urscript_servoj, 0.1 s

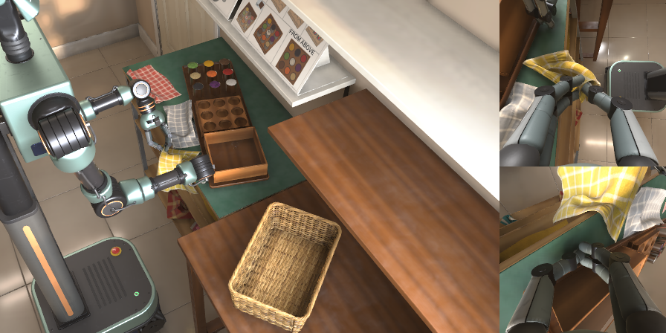R joints 5 -5 81 31 -72 -78, 496 -71 17, 24 57 -79, 22 76 61, 0, tips 0 -5 144, 12 3 146, -12 3 145. L joints -3 -7 97 26 -90 -2, 415 73 45, 7 -55 -83, -100 1 -8, 0, tips 0 6 146, 12 -5 147, -12 -5 147. Torso joints 800. Base. Camera -13 -1211 1484, 35 55 -76, 86 -51 3
servoj([0.0821, -0.0857, 1.4198, 0.5468, -1.2620, -1.3695]) # right
rq_move(255) # right
set_thumb([0.000, -0.005, 0.144]) # right
set_index([0.012, 0.003, 0.146]) # right
set_middle([-0.012, 0.003, 0.145]) # right
servoj([-0.0584, -0.1185, 1.6965, 0.4609, -1.5667, -0.0267]) # left
rq_move(255) # left
set_thumb([0.000, 0.006, 0.146]) # left
set_index([0.012, -0.005, 0.147]) # left
set_middle([-0.012, -0.005, 0.147]) # left
set_torso([0.800])
set_base([0.000, 0.000, 0.0000])

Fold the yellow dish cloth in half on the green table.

servoj([0.0984, -0.0864, 1.4126, 0.5424, -1.2563, -1.3661]) # right
set_middle([-0.012, 0.004, 0.146]) # right
servoj([-0.0607, -0.1166, 1.6990, 0.4584, -1.5773, -0.0203]) # left
set_thumb([0.000, -0.026, 0.124]) # left
set_index([0.012, 0.021, 0.131]) # left
set_middle([-0.012, 0.021, 0.132]) # left
set_base([0.000, 0.000, 0.0002])
